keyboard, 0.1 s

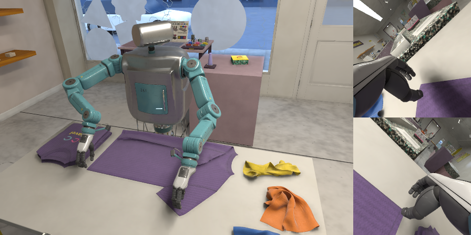R -457 760 973, -1 100 -5, -32 -5 -95, 42, tips 15 18 124, 21 75 125, 4 75 125. L -18 762 714, -6 98 -18, 32 18 93, 42, tips 15 -18 124, 21 -75 125, 4 -75 126. Base. Camera 1618, -2 48 88, 100 4 0

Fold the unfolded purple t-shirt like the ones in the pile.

R> d1 f5 w6 L> d1 f5 w2 i2 l1
